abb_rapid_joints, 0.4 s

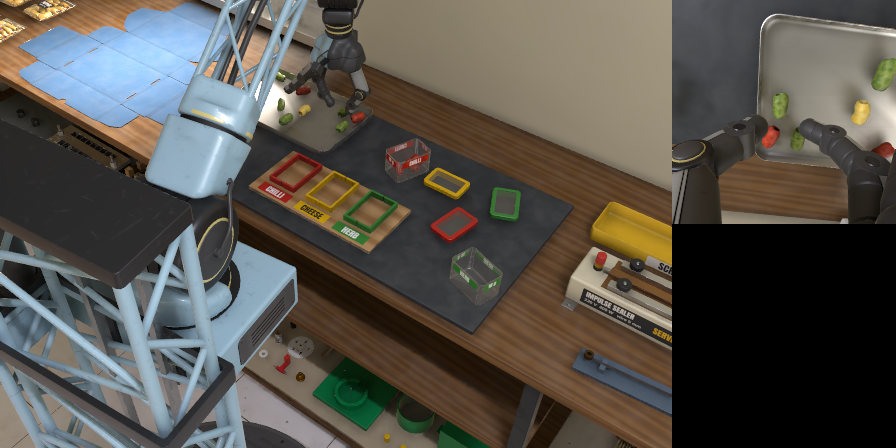R joints -4 50 15 88 -18 45 -61, 787 174 93, -1 -2 -100, 5 100 -2, 31, tips 0 -28 176, 30 121 160, 0 26 178, -30 125 157. Torso joints 488. Base. Camera -444 -563 1119, 61 37 -70, 52 -86 0
MoveAbsJ [-3.8,50.4,15.2,88.0,-18.1,44.9,-60.6], vmax, fine, tool0;
g_MoveTo 30.6;
Set_thumb [0.0,-28.2,176.1];
Set_index [30.3,120.9,160.3];
Set_middle [0.0,25.7,178.0];
Set_ring [-30.3,124.7,156.9];
Set_torso [487.8];
Set_base [0.0,0.0,0.0];

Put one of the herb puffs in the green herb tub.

MoveAbsJ [-5.2,51.2,13.3,87.7,-16.9,43.9,-55.0], vmax, fine, tool0;
g_MoveTo 30.3;
Set_thumb [0.0,-28.3,176.1];
Set_index [30.3,124.1,157.2];
Set_middle [0.0,25.8,177.9];
Set_ring [-30.3,124.2,157.5];
Set_base [0.2,0.0,0.0];
